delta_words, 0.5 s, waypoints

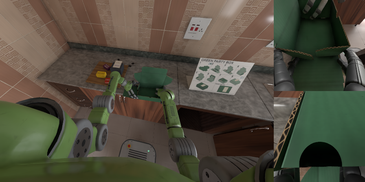R 231 722 480, 10 74 66, -99 0 16, 39, tips 18 -26 146, 18 29 148, -18 25 146, -18 -26 146. L 6 727 475, 72 68 -14, -21 2 -98, 126, tips 18 69 148, 18 -99 132, -18 -67 147, -18 60 145. Base. Head 12 56. Camera 1635, 0 83 56, 100 0 0

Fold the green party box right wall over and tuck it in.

R near 1 close 15t500501500i500495499m500501500r500500500 L right 1 down 11 near 7 tipnear 1 cw 1 tipleft 1t500497501i501506505m500503501r500497501 B500500500 E499500
